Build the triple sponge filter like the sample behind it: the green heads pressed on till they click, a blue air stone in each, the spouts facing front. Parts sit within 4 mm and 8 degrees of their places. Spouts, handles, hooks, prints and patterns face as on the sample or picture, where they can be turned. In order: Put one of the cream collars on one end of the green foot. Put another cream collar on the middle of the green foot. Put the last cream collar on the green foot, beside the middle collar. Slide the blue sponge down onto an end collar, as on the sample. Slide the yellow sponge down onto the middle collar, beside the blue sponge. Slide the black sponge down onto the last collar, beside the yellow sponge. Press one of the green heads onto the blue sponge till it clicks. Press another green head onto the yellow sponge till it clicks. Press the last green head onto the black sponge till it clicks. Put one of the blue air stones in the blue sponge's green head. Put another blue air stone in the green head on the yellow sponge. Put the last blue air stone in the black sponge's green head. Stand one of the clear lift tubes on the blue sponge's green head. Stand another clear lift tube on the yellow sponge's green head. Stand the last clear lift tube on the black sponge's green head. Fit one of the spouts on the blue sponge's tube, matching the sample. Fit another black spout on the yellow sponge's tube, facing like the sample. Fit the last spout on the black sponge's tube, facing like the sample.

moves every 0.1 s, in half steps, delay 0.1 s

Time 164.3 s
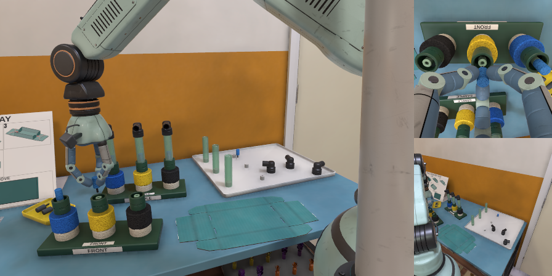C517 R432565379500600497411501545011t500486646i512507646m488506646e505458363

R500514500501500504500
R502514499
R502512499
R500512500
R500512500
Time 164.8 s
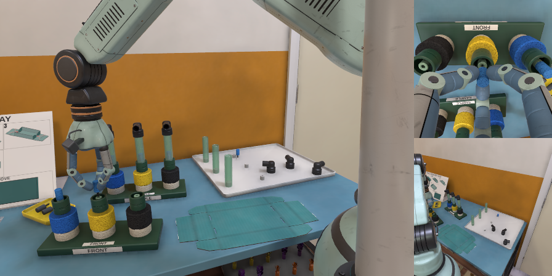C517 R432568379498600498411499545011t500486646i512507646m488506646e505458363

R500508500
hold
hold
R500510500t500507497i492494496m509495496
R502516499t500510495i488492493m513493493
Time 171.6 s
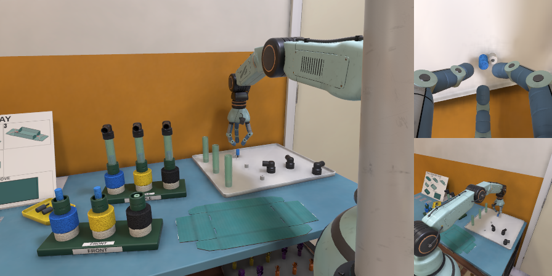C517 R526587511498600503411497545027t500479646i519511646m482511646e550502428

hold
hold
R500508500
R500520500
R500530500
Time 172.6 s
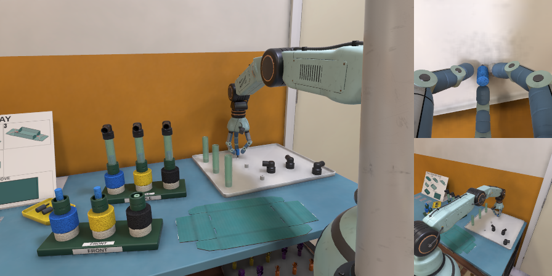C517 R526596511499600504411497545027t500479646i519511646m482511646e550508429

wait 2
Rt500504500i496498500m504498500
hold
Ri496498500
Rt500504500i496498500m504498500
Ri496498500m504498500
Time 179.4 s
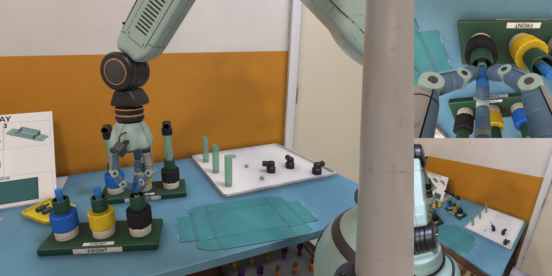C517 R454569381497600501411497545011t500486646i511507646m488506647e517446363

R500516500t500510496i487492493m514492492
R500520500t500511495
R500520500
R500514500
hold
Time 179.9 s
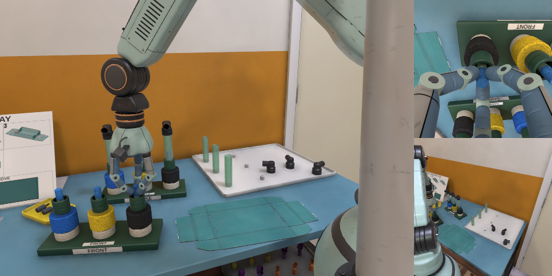C517 R454572381497600501411497545009t500487646i511506646m489506646e516448364

R500506500
R500502500
hold
hold
R500500500
R500496500
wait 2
Rt500508496i490494494m510494494
R500500500t500503499i497498498m503498498
Rt500499500i501501500m499501500
Rt500497500i503502500m497502500
Rt500495500i504502500m496502500
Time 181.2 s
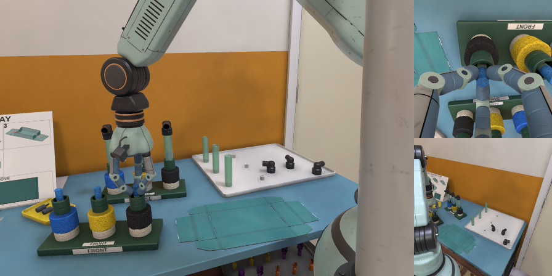C517 R454572381497600501411497545014t500484646i513507647m487507647e516447364

Rt500492500i507504500m493504500
Rt500495500i505503500m495503500
Rt500498500
hold
hold
R500486500t500495500i505503500m495503500
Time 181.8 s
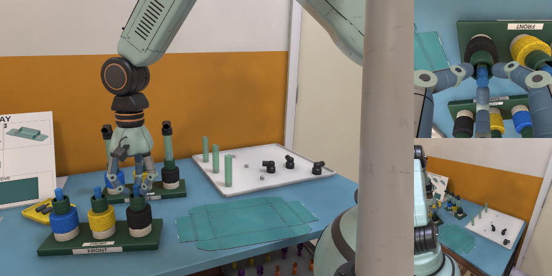C517 R454572381497600501411497545027t500478646i518511647m482511647e516447364

R502468499
R511452502i504502500
R527444510
R552444522
R574450536
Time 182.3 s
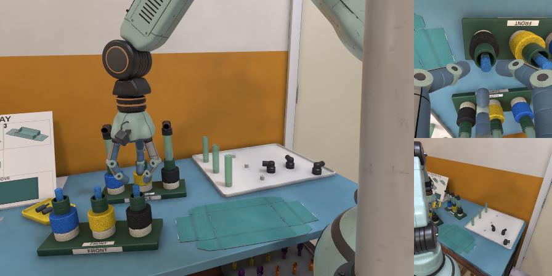C517 R458561382496600501411497545037t500473646i523513647m477513647e526440362

R584462547499500498500
R587470554
R584480560499500496500
R583488566
R581494573
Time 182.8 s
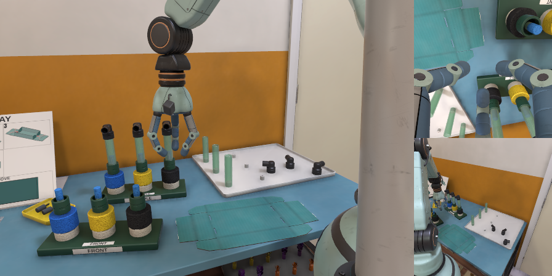C517 R481552396497600500411498545037t500473646i523513647m477513647e541433364

R578498577501500497500
R570504579
R565508583
R560514587501502497500
R555520591
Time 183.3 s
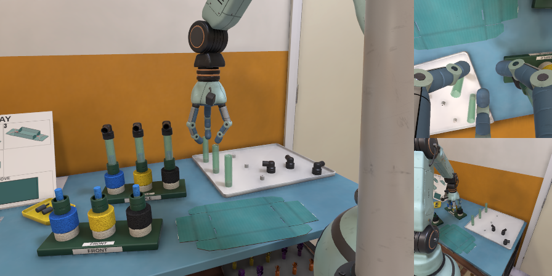C517 R500552418498600499411498545037t500473646i523513647m477513647e547433372

R549528591501500497500
R542538591
R531548578501500497500
R519556561501500497500
R509550537
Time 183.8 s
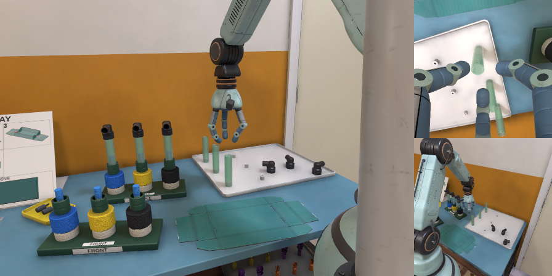C517 R511562441499600499411500545037t500473646i523513647m477513647e545442388

R503538516
R501520502
hold
hold
hold
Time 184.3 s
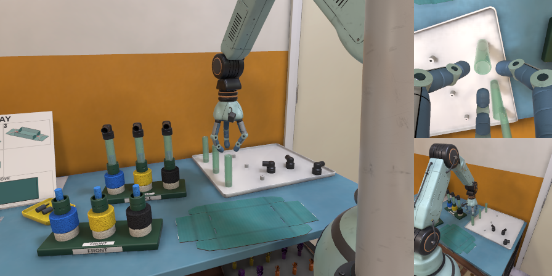C517 R512569444500600500411500545037t500473646i523513647m477513647e544445391

R500514500
R501530502
R501548502
R501556502
R502560499
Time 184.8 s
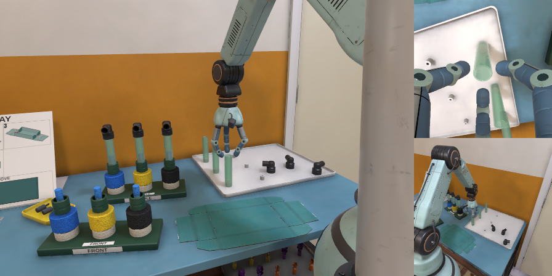C517 R512577444500600499411500545037t500473646i523513647m477513647e541450396

R502558499
R500546500
R500532500
R500516500
hold
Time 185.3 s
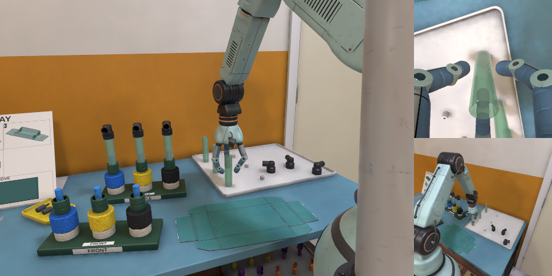C517 R512589444500600499411500545037t500473646i523513647m477513647e538456400

hold
hold
Rt500505500i495497500m504498500
hold
Rm504498500
Rt500505500i495497500m504497500
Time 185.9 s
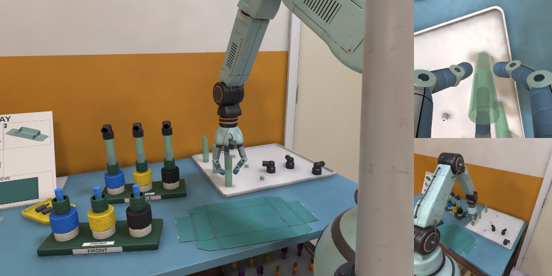C517 R512589444500600500411500545028t500478646i519511647m480512647e538456400

Ri495497500m504497500
Rt500505500i495497500m504497500
Rt500501500i498499499m501500500
Rt500510495i487492492m513493493
Rt500519489i475486483m524486484
Rt500526484i468481475m532482476
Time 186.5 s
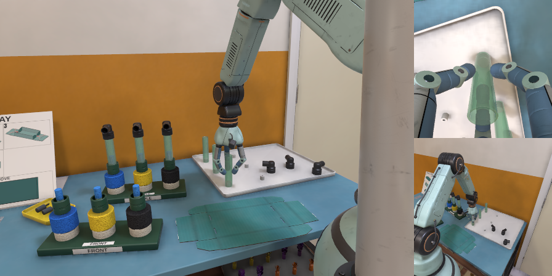C517 R512589444500600500411500545021t500482646i515509646m483509646e538456400

Rt500522487i472483479m529484480
Rt500516492i478487486m523488486
hold
hold
R500486500
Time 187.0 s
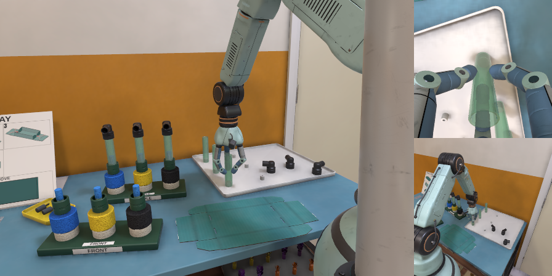C517 R512589444500600500411500545019t500483645i515509646m483509646e538456400

R500472500
R499462498
R499454498
R499438498
R496424495
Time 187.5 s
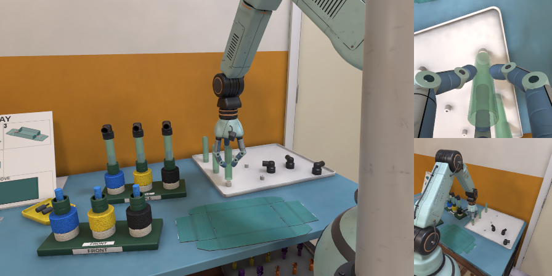C517 R512580444500600500411500545019t500483646i515509646m483509646e541449395

R485416480
R470418464
R457424449t500518491i476486484m525487484
R447436440500500500500t500520489i473485481m528486481
R440450436t500522487i470483478m530484478
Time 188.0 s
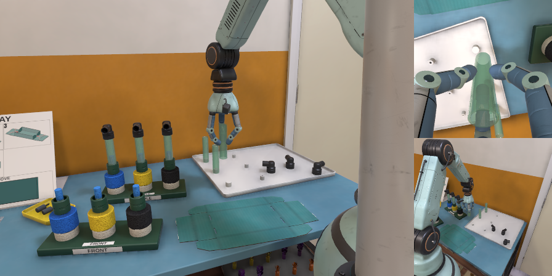C517 R505558435500600500411500545019t500483646i515509646m484509646e544438380

R432458433t500523486i469483477m531484477
R428466434
R426472435t500523487
R422476434
R419478437501500502500
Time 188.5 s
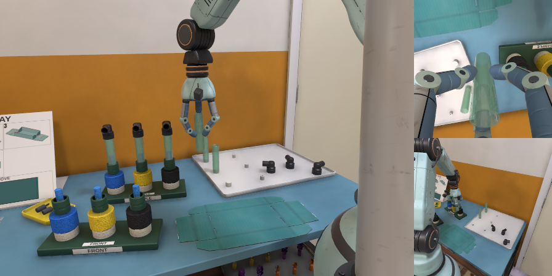C517 R486548417500600501411500545019t500484645i515509646m484509646e540435370

R418482440
R416486442
R414488443t500517491i475486483m526487483
R411492444t500515493i477487486m523488486
R410494449t500516492i476486484m525488485
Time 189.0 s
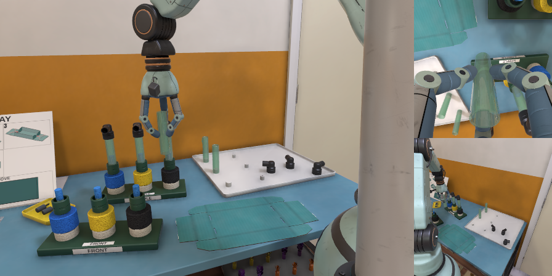C517 R464544401500600501411499545019t500483645i515509646m484509646e530438366

R411498451t500519490i473485481m528486482
R410500453t500519490i474486482m526487483
R406502456501500502500t500520489i473485481m527486482
R405506459t500522487i470484478m530485479
R406510461t500523486i469483476m531484477
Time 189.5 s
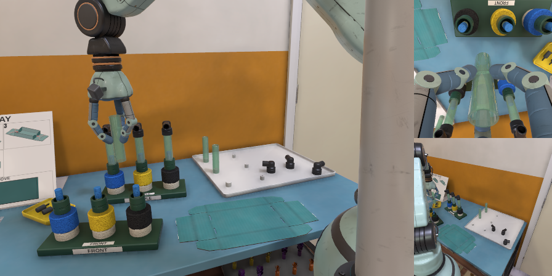C517 R439544387500600502411499545019t500483645i515508646m484509646e514449363

R403514464
R405518470t500522487
R415526475
R432532481
R458532489
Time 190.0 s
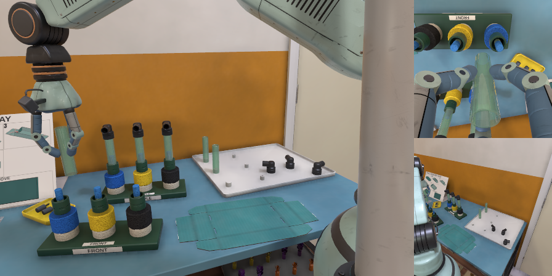C517 R415549378500600502411500545019t500484645i515509646m484509646e496469360

R480528498t500520489i471484479m529485480
R494516500t500517491i474486482m527487483
R500506500501500502500t500515493i477488486m524489486
hold
Ri476488485
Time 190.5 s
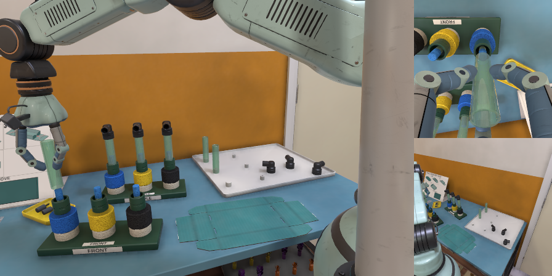C517 R410554377499600502411499545019t500483645i515509646m484509646e494472360

R500500500
R501508502
R501516502497500499500
R500520500
R500522500
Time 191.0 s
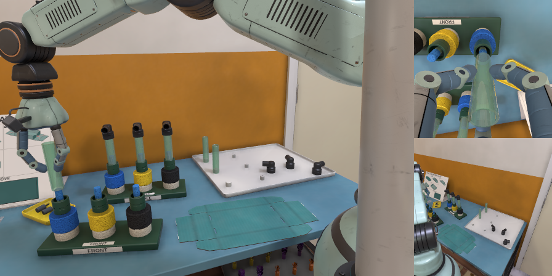C517 R411556377500600501411499545019t500483646i515509646m484509646e494473360

R500522500
R501520502
hold
hold
hold
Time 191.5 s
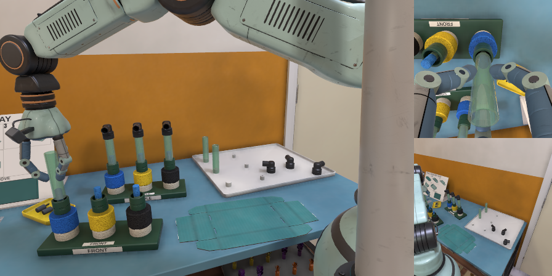C517 R411561378500600501411499545019t500483646i515509646m484509646e493475361

hold
R499502498
R499506498
R499506498
R500506500
R500506500
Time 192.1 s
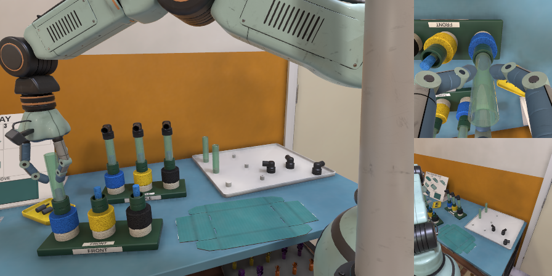C517 R411562377500600501411499545019t500483646i515509646m484509646e493475360

R500508500
R500508500
Rt500518490i473486482m526487483
Rt500521489i471485480m529485480
Rt500523487i468483476m532484477
hold
R500508500
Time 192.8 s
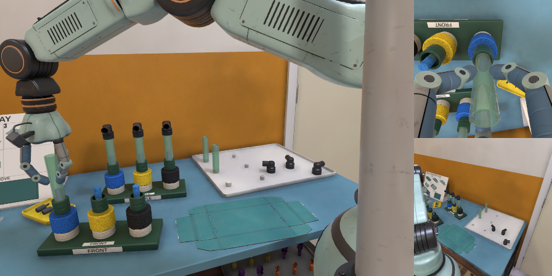C517 R411562377500600501411499545019t500484645i515509646m484509646e493475361

R500514500
R500518500
R500520500
R500524500
R500524500
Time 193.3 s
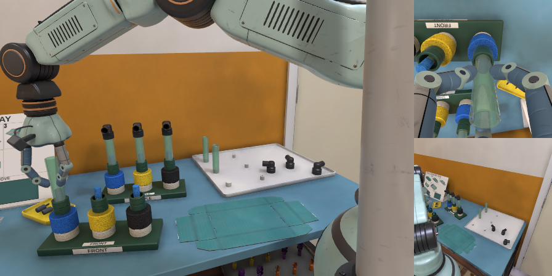C517 R411565377499600501411499545019t500484645i515509646m484509646e492476361

R500524500
R500524500
R500524500t500523487i469482477m530482478
hold
R500518500
R500514500
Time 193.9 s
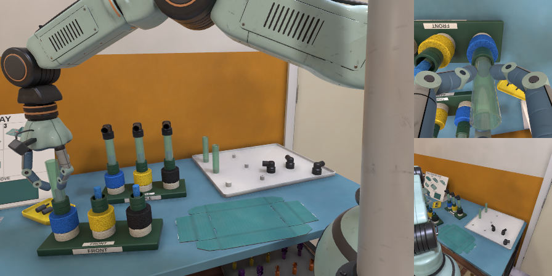C517 R411566377499600501411499545019t500484645i515509646m484509645e492477361

R500508500
R500504500
hold
R500504500
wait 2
R500500500
R500496500
Rt500521488i472484480m528485481
Rt500516492i477487486m522488487
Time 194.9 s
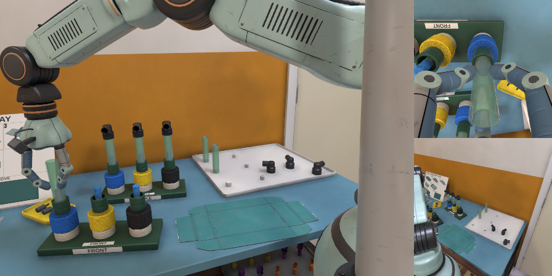C517 R411565377500600501411499545019t500483646i515509646m483509646e492476361

Rt500519490i475485483m525486484
Rt500521488i472484480m528485481
Rt500517491i477487485m523487486
R500500500t500506497i491495496m508495496
Rt500499500i501501500m499501500
Rt500497500i503502500m497502500
Rt500495500i504502500m496503500
R500502500t500493500i507504500m494504500
Rm496503500
Ri503502500
